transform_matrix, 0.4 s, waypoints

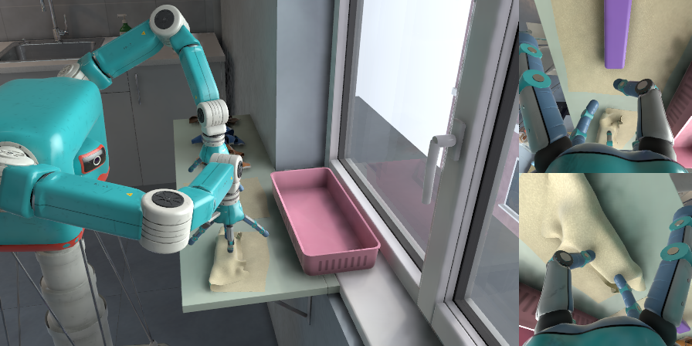R 462 -93 41, 0 0 -100, -9 100 0, 43, tips 0 -28 123, 96 0 108, 0 28 123, -96 0 108. L 431 126 98, -1 0 -100, 64 77 -1, 35, tips 0 24 123, 96 0 109, 0 -24 123, -92 0 112. Base. Camera 465 -1093 768, 7 88 -47, 100 -8 -1
right matrix: -0.996 -0.091 -0.002 0.462 -0.091 0.996 -0.001 -0.093 0.002 -0.001 -1.000 0.041; gripper: 0.043; thumb: 0.000 -0.028 0.123; index: 0.096 0.000 0.108; middle: 0.000 0.028 0.123; ring: -0.096 0.000 0.108
left matrix: -0.770 0.637 -0.013 0.431 0.637 0.770 0.000 0.126 0.010 -0.008 -1.000 0.098; gripper: 0.035; thumb: 0.000 0.024 0.123; index: 0.096 0.000 0.109; middle: 0.000 -0.024 0.123; ring: -0.092 0.000 0.112
base: 0.000 0.000 0.000

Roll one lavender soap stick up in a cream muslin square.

right matrix: -1.000 -0.017 -0.003 0.466 -0.017 1.000 -0.005 -0.095 0.003 -0.005 -1.000 0.046; gripper: 0.044; index: 0.096 0.000 0.109; middle: 0.000 0.029 0.124; ring: -0.096 0.000 0.109
left matrix: -0.770 0.637 -0.013 0.431 0.637 0.770 0.000 0.125 0.010 -0.008 -1.000 0.098; thumb: 0.000 0.024 0.124; middle: 0.000 -0.025 0.123; ring: -0.096 0.000 0.108
